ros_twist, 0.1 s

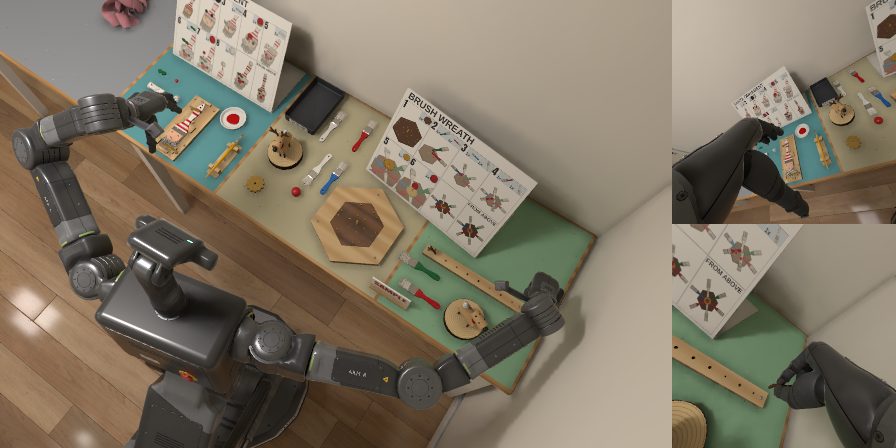R 432 -755 120, 0 0 -100, 97 -23 0, 0, tips 15 40 125, 16 54 126, 7 44 66, -10 41 59, -22 40 54. L 417 200 372, 0 0 -100, -100 0 0, 96, tips 15 12 123, 21 -106 124, 4 -106 125, -13 -107 122, -28 -104 102. Base. Camera -53 -425 1419, 35 14 -93, 37 -93 0

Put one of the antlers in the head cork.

right_twist: {linear: {x: -0.015, y: 0.018, z: 0.113}, angular: {x: 0.05, y: 0.01, z: -0.31}}
right_gripper: {position: 0.000}
right_thumb: {thumb_x: 0.000, thumb_y: 0.000, thumb_z: 0.000}
right_index: {index_x: 0.000, index_y: 0.000, index_z: 0.000}
right_middle: {middle_x: 0.000, middle_y: 0.000, middle_z: 0.000}
right_ring: {ring_x: 0.000, ring_y: 0.000, ring_z: 0.000}
right_little: {little_x: 0.000, little_y: 0.000, little_z: 0.000}
left_twist: {linear: {x: 0.000, y: 0.000, z: 0.000}, angular: {x: 0.00, y: 0.00, z: 0.00}}
left_gripper: {position: 0.096}
left_thumb: {thumb_x: 0.000, thumb_y: 0.000, thumb_z: 0.000}
left_index: {index_x: 0.000, index_y: 0.000, index_z: 0.000}
left_middle: {middle_x: 0.000, middle_y: 0.000, middle_z: 0.000}
left_ring: {ring_x: 0.000, ring_y: 0.000, ring_z: 0.000}
left_little: {little_x: 0.000, little_y: 0.000, little_z: 0.000}
cmd_vel: {linear: {x: 0.000, y: 0.000}, angular: {z: 0.00}}
